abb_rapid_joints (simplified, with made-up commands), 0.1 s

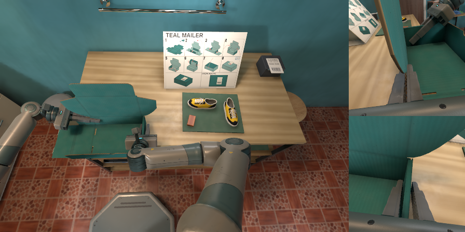R joints 45 35 -97 123 -9 -88 96, 537 -122 32, 77 0 -64, 0 -100 0, 20. L joints 21 27 -24 80 101 -75 97, 569 104 57, 0 -94 -34, -100 0 1, 2. Torso joints 763. Base. Camera 190 -222 830, 45 -5 -89, -3 -100 4
T_ROB_R: MoveAbsJ [45.2,34.7,-96.8,122.6,-9.1,-88.5,95.7], v10, fine, tool0;
T_ROB_R: g_MoveTo 19.9;
T_ROB_L: MoveAbsJ [21.3,27.1,-23.8,80.4,101.3,-75.3,97.3], v10, fine, tool0;
T_ROB_L: g_MoveTo 2.5;
Set_torso [762.9];
Set_base [0.0,0.0,0.0];

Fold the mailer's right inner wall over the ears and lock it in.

T_ROB_R: MoveAbsJ [45.5,34.5,-97.8,123.1,-11.1,-89.6,96.5], v50, fine, tool0;
T_ROB_L: MoveAbsJ [21.3,27.1,-23.7,80.2,101.2,-75.3,96.9], v20, fine, tool0;
T_ROB_L: g_MoveTo 1.1;
Set_base [0.1,0.0,0.0];
